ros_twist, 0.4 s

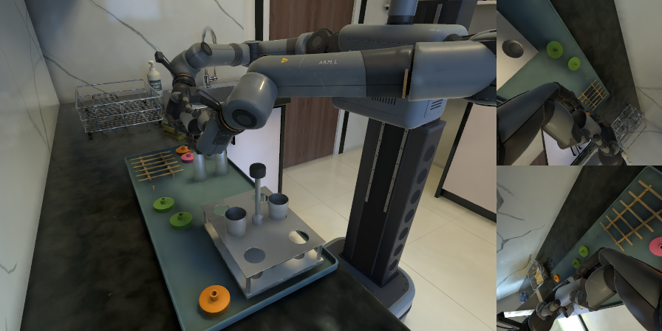R 601 -193 198, 11 99 -3, 51 -8 -86, 19, tips 17 28 124, 25 63 124, 6 65 124, -14 43 56. L 607 -121 196, -9 -100 1, -24 3 97, 34, tips 17 -20 124, 26 -70 125, 6 -71 125, -13 -40 65. Base. Camera 851 462 428, -49 -73 -48, -82 57 -2

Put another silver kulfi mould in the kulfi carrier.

right_twist: {linear: {x: 0.001, y: -0.003, z: -0.001}, angular: {x: 0.00, y: 0.00, z: 0.00}}
right_gripper: {position: 0.021}
right_thumb: {thumb_x: -0.005, thumb_y: -0.043, thumb_z: 0.011}
right_index: {index_x: 0.000, index_y: 0.021, index_z: 0.005}
right_middle: {middle_x: 0.000, middle_y: 0.024, middle_z: 0.009}
right_ring: {ring_x: 0.000, ring_y: 0.000, ring_z: 0.000}
left_twist: {linear: {x: 0.000, y: 0.000, z: 0.000}, angular: {x: 0.00, y: 0.00, z: 0.00}}
left_gripper: {position: 0.018}
left_thumb: {thumb_x: 0.000, thumb_y: 0.000, thumb_z: 0.000}
left_index: {index_x: -0.002, index_y: 0.008, index_z: -0.005}
left_middle: {middle_x: 0.000, middle_y: 0.006, middle_z: -0.003}
left_ring: {ring_x: 0.000, ring_y: 0.000, ring_z: -0.010}
cmd_vel: {linear: {x: 0.000, y: 0.000}, angular: {z: 0.000}}
